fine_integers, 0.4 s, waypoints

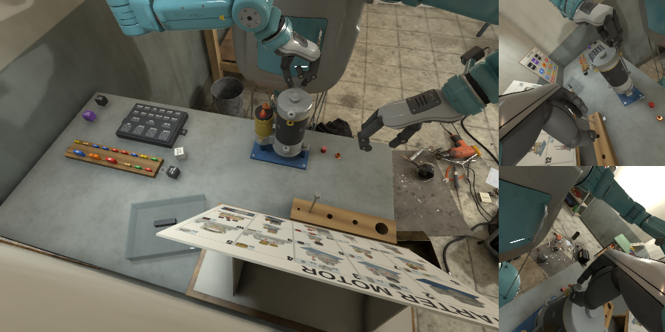R 341 57 252, -1 1 -100, -31 95 2, 9, tips 15 30 124, 15 64 125, 6 43 73. L 496 249 262, 0 0 -100, -24 97 0, 36, tips 15 -21 124, 24 -72 125, 6 -72 125. Base. Camera 847 83 668, -49 -16 -85, -26 97 -4
34068,5668,25234,4973,-30958,-242,870,1482,2986,12450,1509,6389,12528,648,4324,7333,49555,24881,26166,-3777,31162,66,3620,1543,-2106,12410,2357,-7247,12548,648,-7204,12538,0,0,0

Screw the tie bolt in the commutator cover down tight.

33976,5775,25344,11085,-29271,-297,710,1509,3095,12468,1511,6262,12532,649,4371,7495,49548,24926,26226,-3775,31159,51,3638,1557,-2083,12412,2335,-7238,12547,645,-7223,12544,7,-1,-1
